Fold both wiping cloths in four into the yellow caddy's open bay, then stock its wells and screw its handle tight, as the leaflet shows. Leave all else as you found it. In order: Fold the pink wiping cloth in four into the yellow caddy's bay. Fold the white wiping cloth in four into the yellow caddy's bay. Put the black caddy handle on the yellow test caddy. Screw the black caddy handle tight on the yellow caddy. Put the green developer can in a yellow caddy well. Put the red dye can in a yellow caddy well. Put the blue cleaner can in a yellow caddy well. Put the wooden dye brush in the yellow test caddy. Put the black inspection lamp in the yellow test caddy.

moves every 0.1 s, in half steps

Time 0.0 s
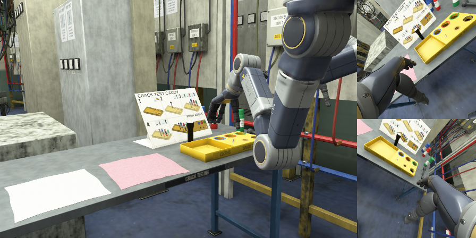C511 R634543531500600500452500588096t515488623i521606624m504606625r487607622l472604602e593514466 L543556503500600500548500412096t515512623i521394624m504394625r487393622l472396602e561558424

R501500498 L501498498
R501504498 L501504498
R501518498e500518500 L501520498e500518500
R502534499e501536502 L501536498e499536502
R500540500e501544502 L500540500e499544504
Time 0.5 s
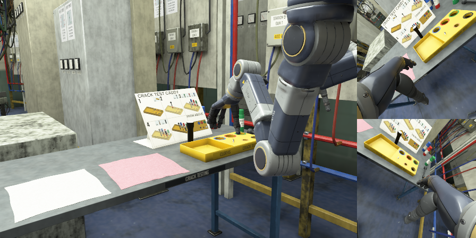C511 R634549531500600500452500588096t515488623i521606624m504606625r487607622l472604602e593518466 L543562503500600500548500412096t515512623i521394624m504394625r487393622l472396602e561562423

R500536500e501538502 L500534500e497538505
R501524498e500524500 L501522498e499526502
L501506498
hold
hold
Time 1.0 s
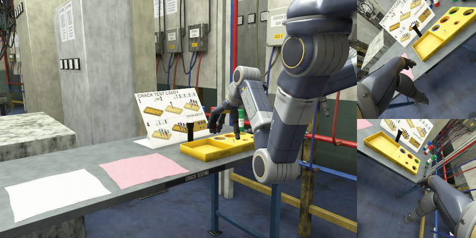C511 R634553531500600500452500588096t515488623i521606624m504606625r487607622l472604602e593524466 L543565503500600500548500412096t515512623i521394624m504394625r487393622l472396602e561568424

hold
hold
R500498500
R501494504502502501500
R501486512506504505500e503504510
R502476522508506506500e505508515
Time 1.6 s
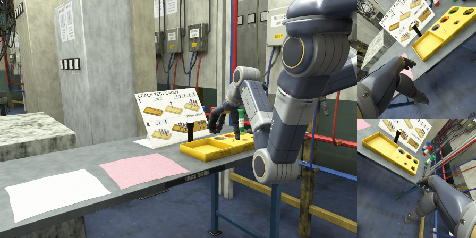C511 R634551532499600501453498588096t515488623i521606624m504606625r487607622l472604602e594524467 L543566503500600500548500412096t515512623i521394624m504394625r487393622l472396602e561568424

R501466533513510509500e510510520
R502456541516512512500e511510524
R502446548519514515500e515512531
R501434552522514517500e519516536
R499424554523514520500e523518541
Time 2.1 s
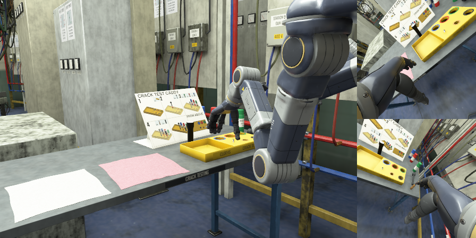C511 R634538545488598517465480591096t515488623i521606624m504606625r487607622l472604602e597527474 L543566503500600500548500412096t515512623i521394624m504394625r487393622l472396602e561568424

R497416553525512522500e528518544
R494410552526510524500e532520545
R489404547526508526500e539522547
R485400540524506526500e544524550
R478402532521502527500e550524550
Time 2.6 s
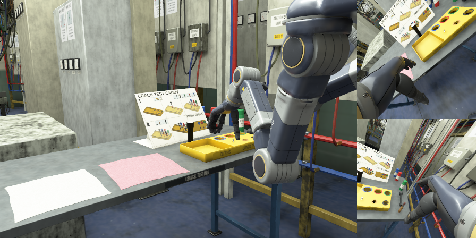C511 R630513560470587540480453586096t515488623i521606624m504606625r487607622l472604602e607532488 L543566503500600500548500412096t515512623i521394624m504394625r487393622l472396602e561568424

R471408521518496526500e556524548
R462418513514492525500e560526547
R456430505509488522500e566524545
R449440498505484517500e566520541
R445452491503482512500e568516538
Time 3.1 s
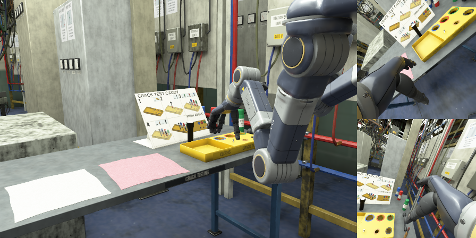C511 R619491564451574545484442580096t515488623i521606624m504606625r487607622l472604602e623537501 L543566503500600500548500412096t515512623i521394624m504394625r487393622l472396602e561568424

R443466484501480504500e569512536
R442474480501478498500e567506535
R443482477503478491500e563498531
R445494475506478484500e563494529
R447504476504480478500e563488529
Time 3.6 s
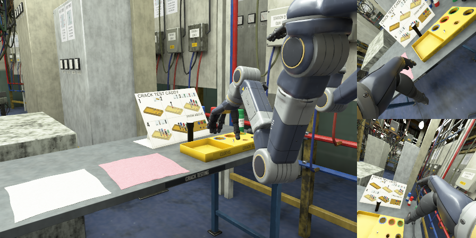C511 R603486559447577536466442574096t515488623i521606624m504606625r487607622l472604602e641538510 L543566503500600500548500412096t515512623i521394624m504394625r487393622l472396602e561568424

R453518476501482477500e562486526
R460530478499482475500e563482523
R467542481496484472500e562484519
R477554486494486473500e561484515
R486560487490488474500e558486512
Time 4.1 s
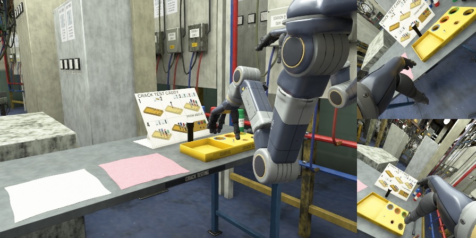C511 R593496554463589527442456568096t515488623i521606624m504606625r487607622l472604602e658533516 L543566503500600500548500412096t515512623i521394624m504394625r487393622l472396602e561568424

R495566489488492474500e555484509
R502568491486494475500e552484506
R506568492487496477500e549484504
R512566492486498479500e544484502
R517562493486500481500e540486501
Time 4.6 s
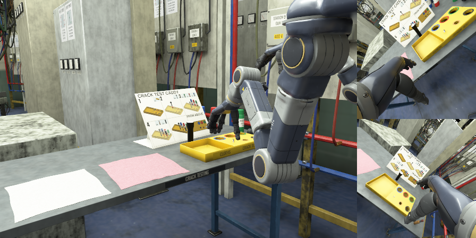C511 R595516551484598514431479569096t515488623i521606624m504606625r487607622l472604602e672529518 L543566503500600500548500412096t515512623i521394624m504394625r487393622l472396602e561568424

R519556494487502483500e535486500
R520550496487502485500e531486499
R517542495488502487500e525488499
R515532495491502490500e518492499
R513524494493500492500e512494499
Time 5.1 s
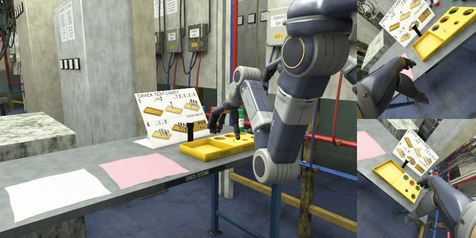C511 R600528550497600503431496572096t515488623i521606624m504606625r487607622l472604602e680526517 L543566503500600500548500412096t515512623i521394624m504394625r487393622l472396602e561568424

R509516495494500495500e508496500
R505508496
hold
hold
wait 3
R499498496
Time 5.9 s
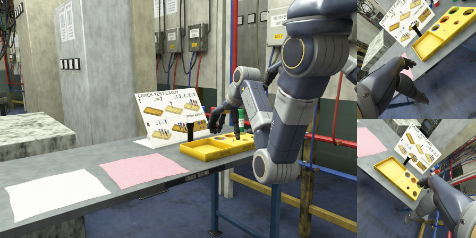C511 R602531550499600500431500572096t515488623i521606624m504606625r487607622l472604602e682526517 L543566503500600500548500412096t515512623i521394624m504394625r487393622l472396602e561568424

R498496494
hold
hold
hold
B501501500
B506504501
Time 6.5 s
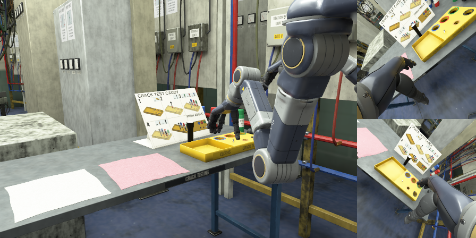C511 R601531550499600500431500572096t515488623i521606624m504606625r487607622l472604602e681526517 L543566503500600500548500412096t515512623i521394624m504394625r487393622l472396602e560568424

R499500498 B514510503
B522516505
B529522506
B536527507
B542531508
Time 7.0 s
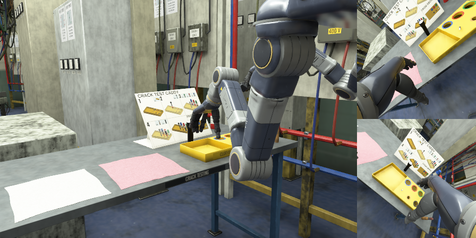C511 R581531557499600500429500570096t515488623i521606624m504606625r487607622l472604602e664526525 L523566509500600500550500413096t515512623i521394624m504394625r487393622l472396602e545568430

B546535509
B549537510
B552539511
B554541511
B555541511
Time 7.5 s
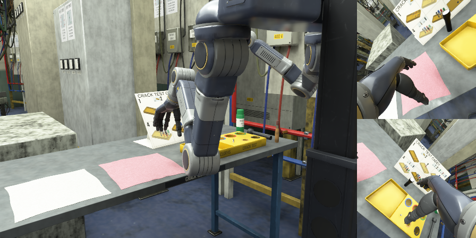C511 R543531569499600500426500568096t515488623i521606624m504606625r487607622l472604602e629526540 L488566519500600500553500415096t515512623i521394624m504394625r487393622l472396602e513568440

B554540511
B551538510
B547536509
B543532509
B538528508
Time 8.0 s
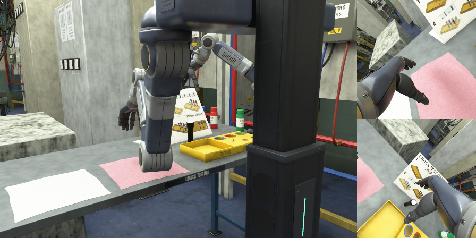C511 R507531579500600500424500565096t515488623i521606624m504606625r487607622l472604602e593526554 L454566527500600500556500417096t515512623i521394624m504394625r487393622l472396602e482568450

B532524506
B525519505
B517512504
B509506502
hold
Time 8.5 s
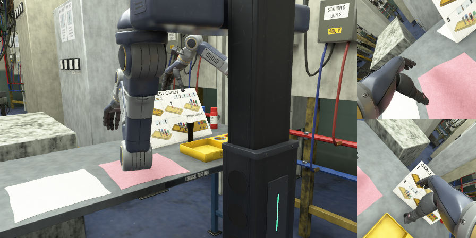C511 R493531583500600500423500564096t515488623i521606624m504606625r487607622l472604602e577526560 L440566530500600500557500418096t515512623i521394624m504394625r487393622l472396602e467568454

hold
hold
hold
hold
hold
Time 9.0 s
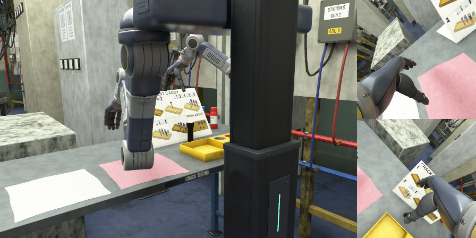C511 R494531583500600500423500564096t515488623i521606624m504606625r487607622l472604602e577526560 L441566530500600500557500418096t515512623i521394624m504394625r487393622l472396602e467568454

hold
hold
hold
hold
hold
Li501500500r500508501l500501501
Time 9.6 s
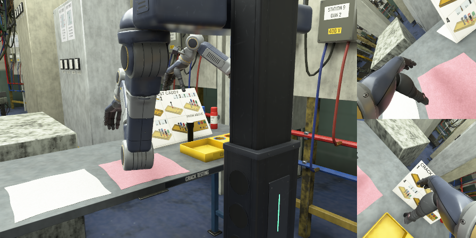C511 R494531583500600500423500564096t515488623i521606624m504606625r487607622l472604602e577526560 L441566530500600500557500418096t515512623i521394624m504394625r487393622l472396602e467568454

Li502500500m501500500r500538496l502520507
Lm502500500r502562471l505552498
Li502500500r503551451l507561471
Lr503523453l505538452
Ll502511465
